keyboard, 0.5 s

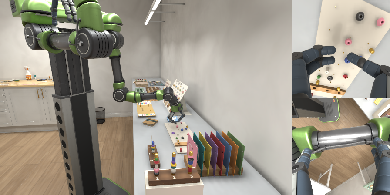R -338 -123 736, 0 100 0, 79 0 -61, 126, tips 0 -75 146, 12 74 147, -12 74 147. L 215 518 1138, 0 100 0, 94 0 33, 21, tips 0 20 130, 12 -19 130, -12 -19 130. Base. Camera 1437, 0 27 96, 100 1 0

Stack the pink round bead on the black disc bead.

L> d6 f12 w9
